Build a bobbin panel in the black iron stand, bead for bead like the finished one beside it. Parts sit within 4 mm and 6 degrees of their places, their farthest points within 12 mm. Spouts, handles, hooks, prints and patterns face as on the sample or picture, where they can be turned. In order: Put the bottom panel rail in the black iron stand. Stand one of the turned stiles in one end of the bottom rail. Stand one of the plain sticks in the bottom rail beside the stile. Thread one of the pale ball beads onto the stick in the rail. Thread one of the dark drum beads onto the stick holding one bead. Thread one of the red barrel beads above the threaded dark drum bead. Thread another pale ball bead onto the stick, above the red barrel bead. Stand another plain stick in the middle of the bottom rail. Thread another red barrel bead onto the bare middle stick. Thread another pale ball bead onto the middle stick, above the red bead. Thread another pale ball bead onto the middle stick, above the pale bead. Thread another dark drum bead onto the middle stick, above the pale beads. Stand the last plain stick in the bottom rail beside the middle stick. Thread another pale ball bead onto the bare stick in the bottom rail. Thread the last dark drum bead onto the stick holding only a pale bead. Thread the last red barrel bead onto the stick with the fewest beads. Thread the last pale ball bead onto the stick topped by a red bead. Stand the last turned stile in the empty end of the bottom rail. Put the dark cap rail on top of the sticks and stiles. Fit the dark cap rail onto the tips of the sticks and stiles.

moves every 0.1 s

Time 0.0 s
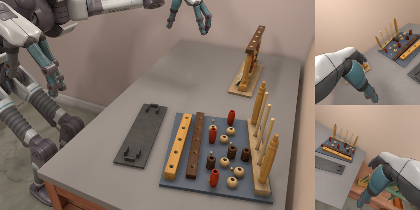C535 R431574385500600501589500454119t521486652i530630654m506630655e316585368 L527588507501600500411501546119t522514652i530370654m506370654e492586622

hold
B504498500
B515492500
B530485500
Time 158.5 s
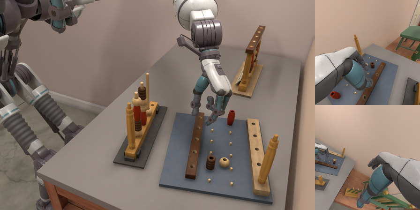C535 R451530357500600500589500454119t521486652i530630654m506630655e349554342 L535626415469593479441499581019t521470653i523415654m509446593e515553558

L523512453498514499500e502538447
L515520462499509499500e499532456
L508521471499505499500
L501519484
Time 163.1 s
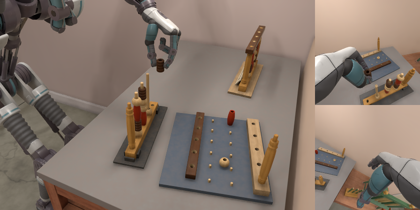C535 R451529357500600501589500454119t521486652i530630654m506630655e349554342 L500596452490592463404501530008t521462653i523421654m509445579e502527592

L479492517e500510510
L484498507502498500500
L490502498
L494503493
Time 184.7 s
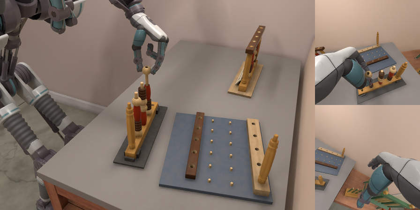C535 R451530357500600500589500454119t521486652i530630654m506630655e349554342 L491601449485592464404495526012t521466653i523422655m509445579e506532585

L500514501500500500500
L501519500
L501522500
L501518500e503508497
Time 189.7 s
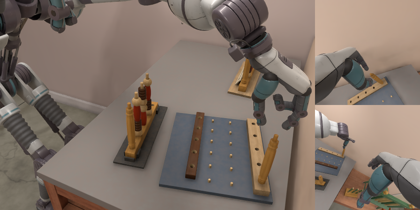C535 R451529357500600500589500454119t521486652i530630654m506630655e349554342 L566596375501600499403501525018t521469653i523415655m509446593e493545488

L503503499
L506507499
L507515499501501500500e501517496
L506522499e502523497
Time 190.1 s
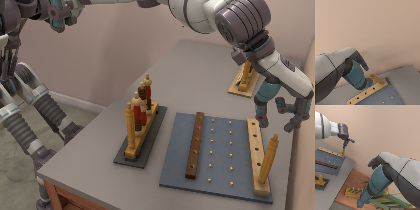C535 R451529357500600500589500454119t521486652i530630654m506630655e349554342 L568598375501600499403501525018t521469653i523415655m509446593e493548487

L504527499e503524500
L502525499t500499500i500501500e503521501
L501519500t500495500i500504500e503516502
L500512500
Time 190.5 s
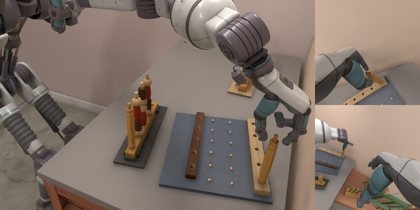C535 R451530357500600500589500454119t521486652i530630654m506630655e349554342 L569609374500600500403500526015t521467653i523416655m509446593e494557487

L499506500t500496500i500504500
Lt500497500i501504500
Lt500497500i501504500
Lt500497500i501504500
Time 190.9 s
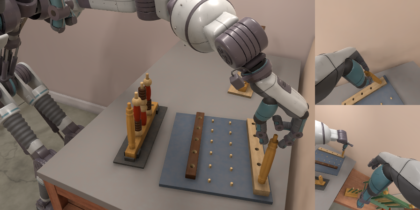C535 R451529357500600500589500454119t521486652i530630654m506630655e349554342 L569611374501600500403501526008t522462653i524422655m509446593e494558487

Lt500496500i500504500
L500499500t500501500i499500500
L500495500t500494498i500506498m500500498
L500490500t501487496i502513496m500501496
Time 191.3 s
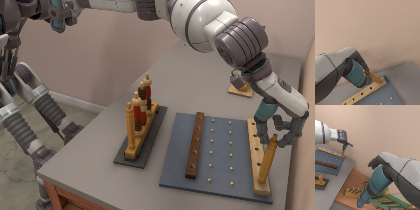C535 R451530357500600500589500454119t521486652i530630654m506630655e349554342 L569610374501600500403501526007t521462653i523423655m509446593e494558487

L499480501t502482494i503517494
L497472504t502483495m500500496
L489467513m500500496
L481470524m500500496
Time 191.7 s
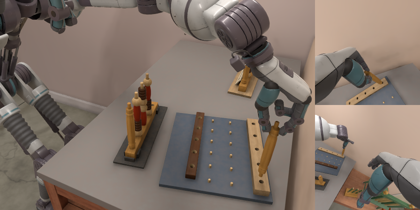C535 R451530357500600501589500454119t521486652i530630654m506630655e349554342 L567600376501600500403501526003t521459652i524425654m509446587e496552491

L473477534m500500496e525476551
L468484541e524477556
L464489544m500500496
L463493544
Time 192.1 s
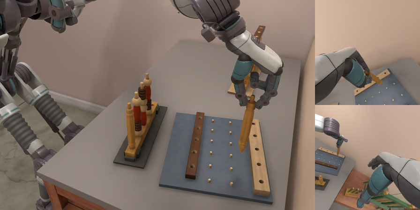C535 R451530357500600501589500454119t521486652i530630654m506630655e349554342 L555592392502600499403502526003t521459652i524425654m509446583e506544513

L463495544m500499497e514491549
L463497544e510489546
L463497544e508491545
L463497545m500499498e506492542
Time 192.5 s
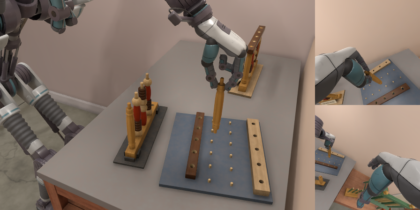C535 R451530357500600501589500454119t521486652i530630654m506630655e349554342 L541591407502600499403502526004t521459652i524425654m509445580e511540534

L463496544e504492540
L462499544e503495539
L463500544e502498537
L463500544e500496536
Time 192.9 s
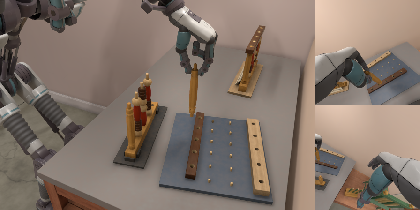C535 R451529357500600501589500454119t521486652i530630654m506630655e349554342 L526590425502600499403502526004t521459652i524425654m509444578e512538551

L463500545e499496537
L463499544e498496535
L463501544e497498532
L463505544e496499530
